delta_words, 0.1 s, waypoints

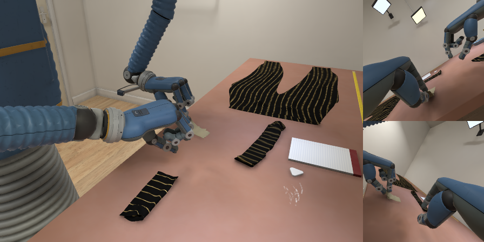R -7 432 699, 50 81 30, 76 -58 30, 11, tips 26 48 198, 29 101 200, 11 70 120, -18 64 107. L 22 467 935, 55 77 -33, -66 64 39, 0, tips 26 -51 197, 32 -75 198, 11 -72 101, -19 -69 90. Camera 521, 0 46 89, 100 0 0

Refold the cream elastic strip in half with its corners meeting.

R right 0 tipaway 0 close 1t500500500i500500500m500500500r500500500 L left 18 down 10 away 12 tipaway 0t501488497i501508497m500500500r500500500
